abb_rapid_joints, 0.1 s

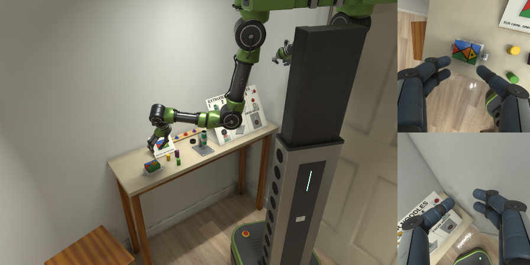R joints -12 -4 144 14 -82 108, 521 -159 1281, 72 -26 -64, -34 -94 0, 28, tips 0 -23 145, 12 22 147, -12 22 147. L joints 76 4 95 27 -105 46, 231 643 976, 7 38 -92, 54 -80 -28, 40, tips 0 29 146, 12 -28 147, -12 -28 147. Torso joints 818. Base. Camera -1003 625 1791, 84 -15 -51, -19 -98 -3
T_ROB_R: MoveAbsJ [-11.9,-3.5,144.4,13.9,-81.6,108.3], vmax, fine, tool0;
T_ROB_R: g_MoveTo 28.0;
T_ROB_R: Set_thumb [0.0,-22.7,145.2];
T_ROB_R: Set_index [11.5,22.4,146.6];
T_ROB_R: Set_middle [-11.5,22.4,146.9];
T_ROB_L: MoveAbsJ [76.4,3.7,95.0,27.3,-104.8,45.6], vmax, fine, tool0;
T_ROB_L: g_MoveTo 39.8;
T_ROB_L: Set_thumb [0.0,28.8,145.8];
T_ROB_L: Set_index [11.5,-27.9,146.6];
T_ROB_L: Set_middle [-11.5,-28.1,147.2];
Set_torso [817.7];
Set_base [0.0,0.0,0.0];

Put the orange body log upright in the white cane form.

T_ROB_R: g_MoveTo 28.1;
T_ROB_R: Set_thumb [0.0,-22.6,145.1];
T_ROB_R: Set_index [11.5,22.0,146.5];
T_ROB_R: Set_middle [-11.5,22.8,146.7];
T_ROB_L: MoveAbsJ [76.5,1.9,97.2,27.2,-103.8,44.6], vmax, fine, tool0;
T_ROB_L: g_MoveTo 39.9;
T_ROB_L: Set_thumb [0.0,28.9,145.8];
T_ROB_L: Set_index [11.5,-28.0,146.5];
T_ROB_L: Set_middle [-11.5,-28.2,147.1];
